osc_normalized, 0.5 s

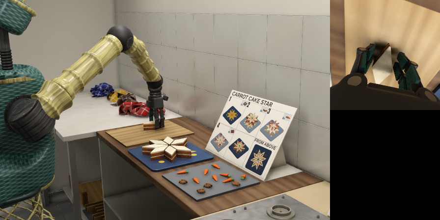R 812 198 38, 1 0 -100, -9 -100 0, 60. Base. Camera -272 -1744 677, 49 84 -25, 86 -51 -4

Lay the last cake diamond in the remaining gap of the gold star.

[0.001, 0.001, -0.003, 0.000, 0.000, 0.000, 0.19, 0.000, 0.000, 0.000]
